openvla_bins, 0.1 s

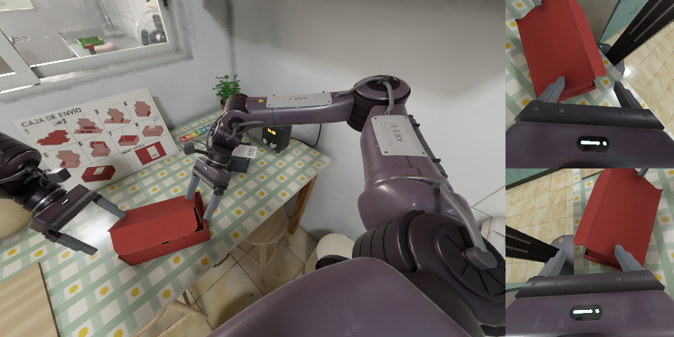R -151 100 517, -40 91 13, -67 -39 63, 95. L -365 155 464, 66 64 39, -6 57 -82, 95. Base. Camera 591, 0 -69 -72

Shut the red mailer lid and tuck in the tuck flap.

128 128 128 128 128 128 220 128 128 128 128 128 128 221 128 128 128
